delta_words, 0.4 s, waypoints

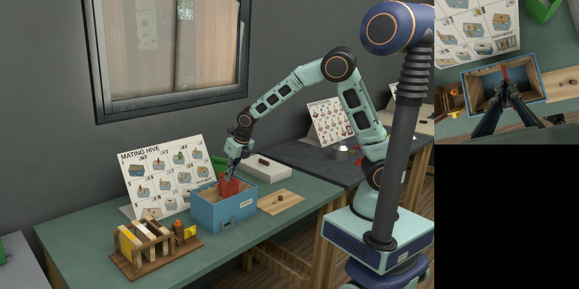R 55 581 1228, -21 95 25, 75 0 66, 3. Base. Camera 760, 0 34 94, 100 -1 0

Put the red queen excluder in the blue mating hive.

R right 1 down 50 away 1 close 3
